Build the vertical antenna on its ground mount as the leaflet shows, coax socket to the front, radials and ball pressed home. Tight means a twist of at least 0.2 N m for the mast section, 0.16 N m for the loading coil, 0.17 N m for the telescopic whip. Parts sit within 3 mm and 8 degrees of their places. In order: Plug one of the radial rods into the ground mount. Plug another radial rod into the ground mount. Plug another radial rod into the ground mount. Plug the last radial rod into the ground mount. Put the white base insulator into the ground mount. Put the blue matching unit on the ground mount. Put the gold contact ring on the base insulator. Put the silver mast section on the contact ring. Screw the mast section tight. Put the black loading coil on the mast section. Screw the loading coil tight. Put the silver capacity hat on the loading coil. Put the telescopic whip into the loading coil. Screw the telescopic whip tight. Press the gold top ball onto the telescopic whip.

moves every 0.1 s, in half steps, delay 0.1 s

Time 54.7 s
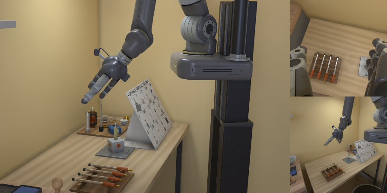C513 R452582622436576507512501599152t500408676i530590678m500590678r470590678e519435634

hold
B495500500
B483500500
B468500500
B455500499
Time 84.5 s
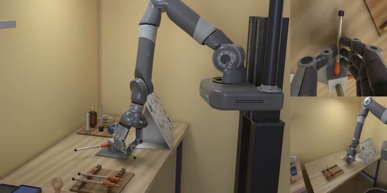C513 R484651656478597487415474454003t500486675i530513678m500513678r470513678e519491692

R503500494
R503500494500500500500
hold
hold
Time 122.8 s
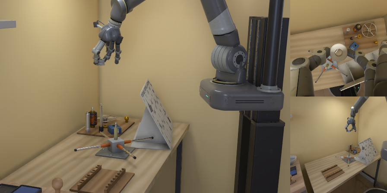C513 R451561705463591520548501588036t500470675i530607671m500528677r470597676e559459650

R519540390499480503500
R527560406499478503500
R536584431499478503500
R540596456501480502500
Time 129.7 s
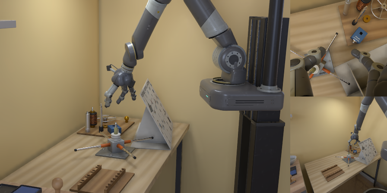C513 R466612716466591523558501581063t500456675i530625657m500542678r470625657e537469663

R500522615504542500500
R497536597505542502500
R499550575505540502500
R499566541506534503500
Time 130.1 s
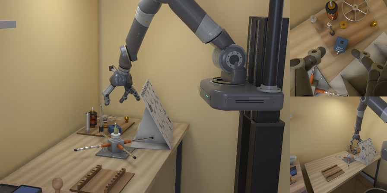C513 R465618739476591534581500559063t500456675i530625657m500542678r470625657e522481661

R499582516506530503500
R502586504506524503500
R500582496505518502500
R503568496504510503500
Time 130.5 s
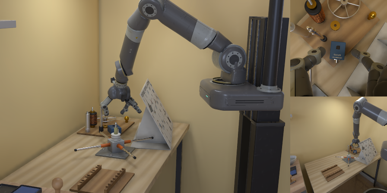C513 R465637744483589542592500538063t500456675i530625657m500542678r470625657e507500658

R500552496503504501500
R500530500
hold
hold
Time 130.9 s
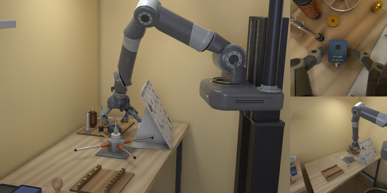C513 R465645743483588544593499537063t500456675i530625657m500542678r470625657e505505661

hold
R502514499
R501528502
R502530504
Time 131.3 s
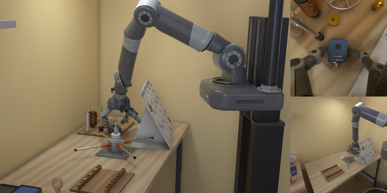C513 R465647743483588544593499537063t500456675i530625657m500542678r470625657e504505662

R500526500t500504500m500496500
R499524498498500501500t500512500m500488500
R499520498
R501512502t500502500i500499500m500496499r500500501
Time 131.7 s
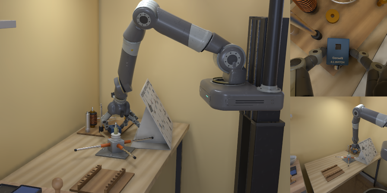C513 R465653744483588543593500537053t500461676i530625657m500537678r470625657e503507668

Rt500509498i500496503m500483495r500496504
Rt500520494i500493506m500466488r500493506
Rt500529490i500492506m500457482r500493506
Ri500492506r500492506
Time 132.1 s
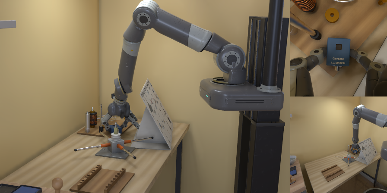C513 R465653744483589543593500537049t500462675i530619662m500535677r470619662e503508670

Rt500532489i500492506m500455481r500492506
Rt500531490i500492505r500492506
Ri500492505r500492505
R499498498i500492505r500492505
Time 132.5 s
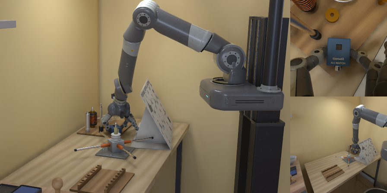C513 R465654744483589543593500537049t500463675i530609668m500535677r470610668e503508670

R499480498i500492505r500492505
R499460498501498502500i500492504r500492505
R496446488500494500500i500491504r500493504
R490440473499488498500i500493504
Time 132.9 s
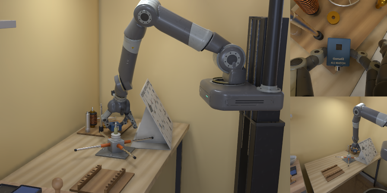C513 R465646742482589543592500539049t500463675i530599674m500535677r470601674e505503665

R478432450498480496500
R472426434496474497500
R469424424496468497500r500498501e546440453
R470424421496466497500e551442460
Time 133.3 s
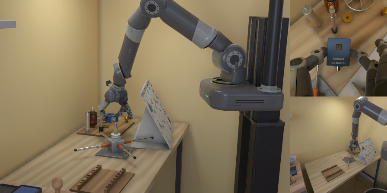C513 R460632731476590538585500553049t500463675i530595676m500535677r470599675e511495656

R474426416496466497500e556442464
R484430409497464499500e562440472
R501438404500462500500e570434488
R520450401500460500500e578432506
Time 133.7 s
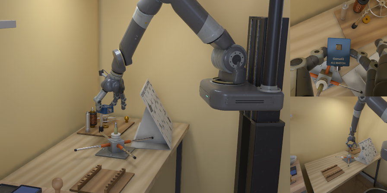C513 R456615708467590528564500577049t500463675i530595677m500535677r470597676e528477649

R540468400499462503500e580436528
R556484405499464503500
R562494415501468502500
R558500426502472504500
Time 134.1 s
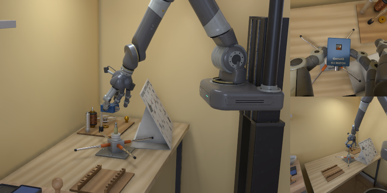C513 R466610689460590519543500590049t500463675i530595677m500535677r470597676e541467654

R545512444499480503500
R531522464499486503500
R516532478
R506534490
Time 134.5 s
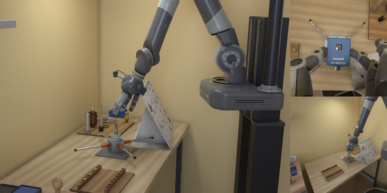C513 R475614678455588514530499596049t500463675i530595677m500535677r470597676e548463666

R501522497
hold
hold
R502498499500498500500
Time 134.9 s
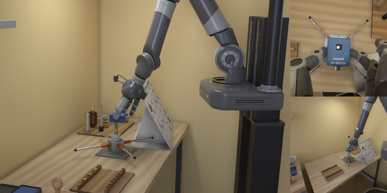C513 R475618678455588514530500596049t500463675i530595677m500535677r470597676e543465669

R500500500
hold
R500504500
R500508500e491506496
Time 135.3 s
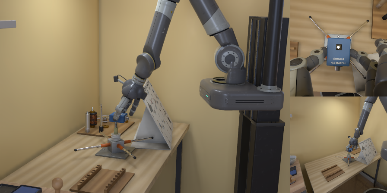C513 R475618677455588513529500596049t500463675i530595677m500535677r470597676e543466669

R500510500
R501510497
R502510499
R500510500
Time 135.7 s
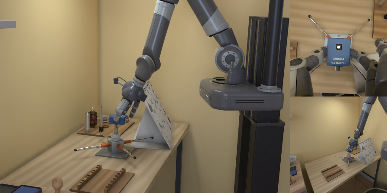C513 R475621677455588513529500596049t500463675i530595677m500535677r470597676e541467669

R500510500
R500510500
R500510500
R500510500
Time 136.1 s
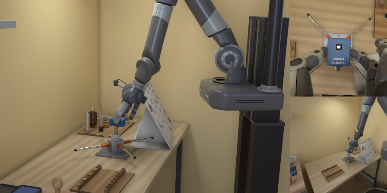C513 R475623677455588514529500596049t500463675i530595677m500535677r470597676e538468670

R500510500
R500510500
R500510500
R501510502
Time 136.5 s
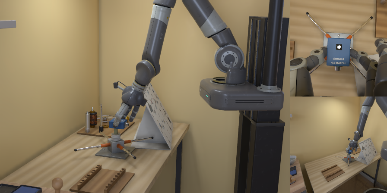C513 R475626677455588513529500596049t500463675i530595677m500535677r470597676e536470672

R503510501
R502510499
R499510498
R500510500
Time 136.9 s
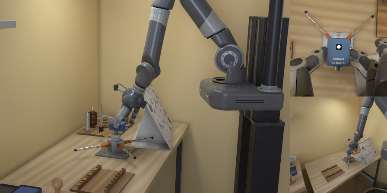C513 R475628677455588514529500596049t500463675i530595677m500535677r470597676e533472673

R502510499
R502510499
R500510500
R500510500
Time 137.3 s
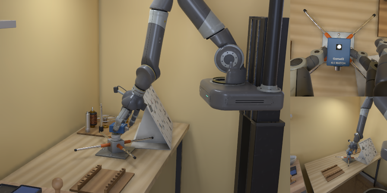C513 R475631677455588514529500596049t500463675i530595677m500535677r470597676e531474674

R500510500
R502510499
R502510499
R500508500
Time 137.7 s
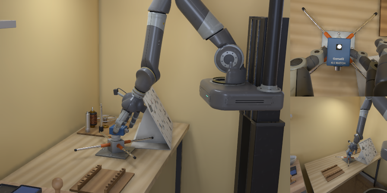C513 R475633677455588514529500596049t500463675i530595677m500535677r470597676e529476675

hold
hold
Rt500524494i500501499m500462487r500500499
Rt500507502i500508496m500480498r500507496
Rt500482508i500517491m500507505r500516491
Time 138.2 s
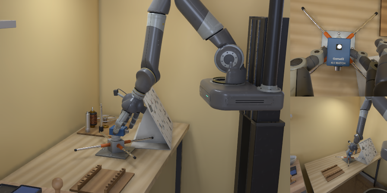C513 R475633677455588514529500596050t500462676i530596676m500535678r470598675e528476675

Rt500454504i500523485m500545504r500517490
Rt500449499i500520486m500550501r500516489
R500502500t500460494i500515488m500545495r500513490
Rt500481494m500522494r500511491
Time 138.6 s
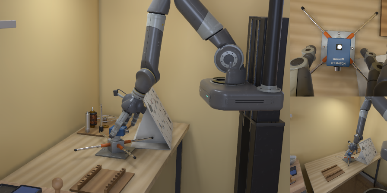C513 R475634677455588514529500596141t500417680i530621660m500581681r470618663e528477675

Rt500490496
Rt500494498
R496490500t500495498
R488470504t500499499
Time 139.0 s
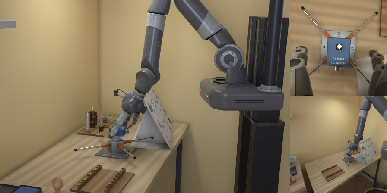C513 R475634677455588514529500596152t500407676i530624657m500590678r470625657e528477675

R479450507
R473432510
R473428510499502498500
R480438506498504496500
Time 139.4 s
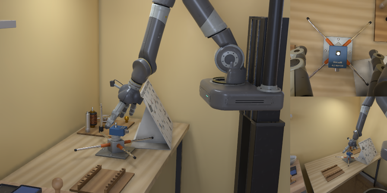C513 R470621679455588513529500596152t500407676i530625657m500590678r470625657e536470671

R487448505498504496500
R490460507498504496500
R496470514497506495500
R496474540495510491500
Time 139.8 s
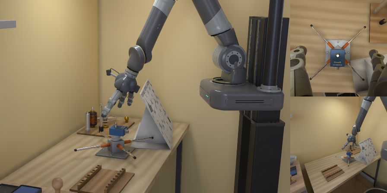C513 R468610681459590513533502594152t500407675i530625657m500590678r470625657e546464658

R497474572494514489500
R500482599493516488500
R502490619494518485500e463520508
R503494625494518485500e452526516
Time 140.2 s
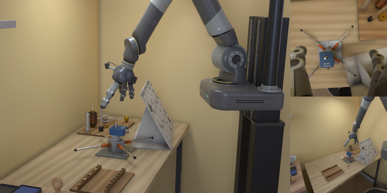C513 R467606698467594512542503591152t500407675i530625657m500590678r470625657e545465656

R504498622495516487500
R505500624495518487500
R504500624495518487500
R502500623497518486500
